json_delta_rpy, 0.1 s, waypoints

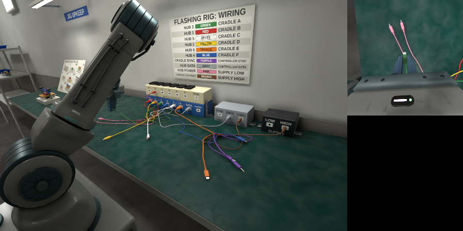R 451 373 86, -3 34 -94, 100 10 0, 12. Base. Camera 22 -413 382, 68 61 -40, 64 -77 -9

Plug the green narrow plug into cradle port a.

{"arm": {"position": {"x": 30.5, "y": 1.8, "z": 9.8}, "rotation": {"roll": 0.5, "pitch": -0.1, "yaw": -17.5}, "grip": 0.00}, "base": {"forward": 0.2, "left": 0.0, "turn_left": 0.0}}
